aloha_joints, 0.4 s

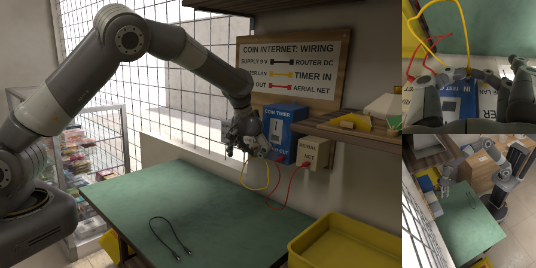R joints 50 38 34 84 -37 49 -100, 711 -307 1041, 37 -10 -92, 23 97 -1, 7, tips 0 -18 159, 30 94 176, 0 12 161, -30 94 177. Torso joints 762. Camera -170 -693 1384, 79 55 -27, 58 -82 0
[0.872, 0.669, 0.596, 1.463, -0.647, 0.858, -1.751, 0.05, 0.000, -0.018, 0.159, 0.030, 0.094, 0.176, 0.000, 0.012, 0.161, -0.030, 0.094, 0.177, 0.762]

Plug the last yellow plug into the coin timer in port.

[0.838, 0.711, 0.583, 1.385, -0.664, 0.897, -1.765, 0.00, 0.000, -0.008, 0.152, 0.030, 0.094, 0.176, 0.000, -0.003, 0.152, -0.030, 0.094, 0.177, 0.762]
